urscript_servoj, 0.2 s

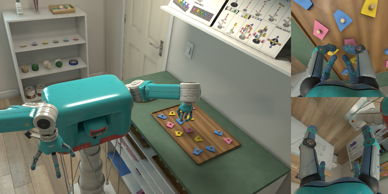R joints 115 78 -77 117 125 -98 -23, 342 -245 322, 0 0 -100, 0 100 0, 126, tips 0 -73 123, 72 0 123, 0 72 123, -72 0 123. L joints 112 42 119 130 82 58 -28, 124 574 94, -1 1 -100, -41 91 1, 25, tips 0 21 123, 19 0 123, 0 -18 123, -19 0 123. Torso joints 446. Base. Camera 1044 -318 1094, -69 44 -57, 48 87 9
servoj([2.0082, 1.3550, -1.3397, 2.0488, 2.1876, -1.7036, -0.4100]) # right
rq_move(0) # right
set_thumb([0.000, -0.073, 0.123]) # right
set_index([0.072, 0.000, 0.123]) # right
set_middle([0.000, 0.072, 0.123]) # right
set_ring([-0.072, 0.000, 0.123]) # right
servoj([1.9471, 0.7384, 2.0723, 2.2619, 1.4299, 1.0174, -0.4908]) # left
rq_move(204) # left
set_thumb([0.000, 0.021, 0.123]) # left
set_index([0.019, 0.000, 0.123]) # left
set_middle([0.000, -0.018, 0.123]) # left
set_ring([-0.019, 0.000, 0.123]) # left
set_torso([0.446])
set_base([0.000, 0.000, 0.0000])

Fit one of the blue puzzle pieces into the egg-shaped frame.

servoj([1.9364, 0.6507, 2.1319, 2.1170, 1.3763, 1.0462, -0.3576]) # left
rq_move(206) # left
set_thumb([0.000, 0.020, 0.123]) # left
set_index([0.017, 0.000, 0.123]) # left
set_middle([0.000, -0.017, 0.123]) # left
set_ring([-0.017, 0.000, 0.123]) # left
set_base([0.000, 0.000, -0.0004])
